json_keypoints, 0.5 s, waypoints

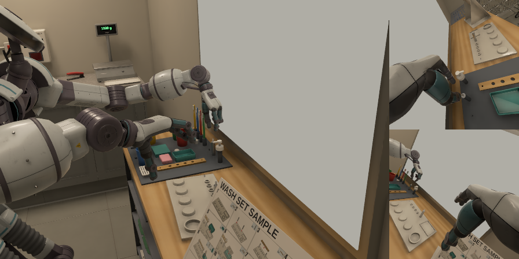R 568 -373 349, 39 25 -88, 75 46 47, 119, tips 21 -14 152, 30 130 154, 6 130 155. L 836 288 161, 0 0 -100, -37 93 0, 16, tips 22 -32 153, 23 -84 155, 9 -54 92. Base. Camera 488 -1261 762, 16 92 -36, 98 -19 -5
{"right": {"points": [520.8, -403.1, 455.2, 515.5, -405.0, 316.7, 620.3, -340.6, 381.5], "thumb": [21.3, -13.6, 151.9], "index": [29.9, 129.6, 153.6], "middle": [5.8, 130.3, 154.5]}, "left": {"points": [836.2, 287.9, 280.9, 828.9, 304.3, 160.8, 842.5, 270.7, 160.9], "thumb": [21.9, -32.1, 153.5], "index": [22.7, -83.8, 154.7], "middle": [8.9, -53.9, 92.2]}, "base": [0.0, 0.0, 0.000]}

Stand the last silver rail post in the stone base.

{"right": {"points": [521.0, -403.3, 454.9, 515.6, -405.2, 316.3, 620.4, -340.8, 381.1], "thumb": [21.2, -13.5, 151.9], "index": [30.0, 129.5, 153.6], "middle": [5.7, 130.2, 154.5]}, "left": {"points": [837.4, 292.6, 196.0, 831.2, 309.2, 75.9, 845.0, 275.5, 76.0], "thumb": [22.5, -31.9, 153.0], "index": [22.6, -84.3, 154.5], "middle": [8.9, -53.9, 92.4]}}
